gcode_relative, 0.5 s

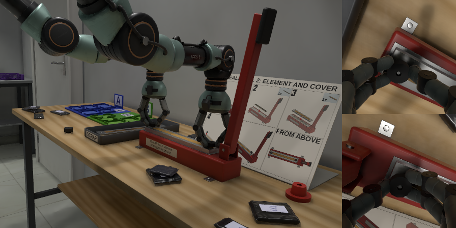R 618 -144 86, 0 0 -100, -44 90 0, 16, tips 0 -17 145, 12 15 146, -12 15 146. L 619 133 87, 0 0 -100, 44 -90 0, 17, tips 0 19 145, 12 -14 146, -12 -17 146. Base. Camera -8 -686 324, 64 74 -19, 76 -65 4

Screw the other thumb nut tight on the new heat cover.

T1 G91 G1 X-0.2 Y-0.4 Z-0.4 A-0.1 B0.0 C-57.2 S0.6
T1 M100 (thumb) 0.0 5.0 -4.0
T1 M100 (index) 0.0 -3.2 -2.1
T1 M100 (middle) 0.0 -3.2 -3.0
T2 G91 G1 X-0.1 Y-0.4 Z-0.2 A0.4 B-0.1 C-56.8 S1.7
T2 M100 (thumb) 0.0 -11.5 -8.2
T2 M100 (index) 0.0 8.1 -4.6
T2 M100 (middle) 0.0 8.9 -5.2
